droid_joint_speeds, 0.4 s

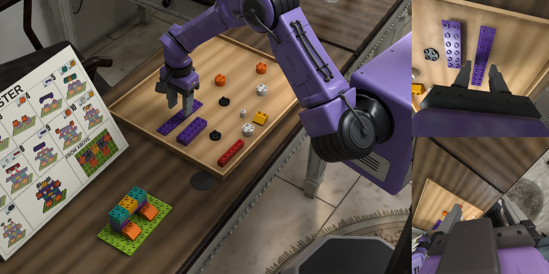R joints 135 30 46 60 91 118 -172, 594 -303 301, 0 0 -100, -52 -85 0, 94. L joints 135 -4 -4 90 21 -52 -73, 555 248 48, 1 0 -100, 99 15 1, 41. Torso joints 640. Camera -311 977 1069, 51 -49 -71, -69 -73 0

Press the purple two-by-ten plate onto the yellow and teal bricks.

[0.00, 0.01, 0.00, 0.01, 0.00, 0.00, 0.00, 0.00, -0.12, 0.01, 0.01, -0.04, -0.04, 0.09, -0.04, 0.56, 0.000]
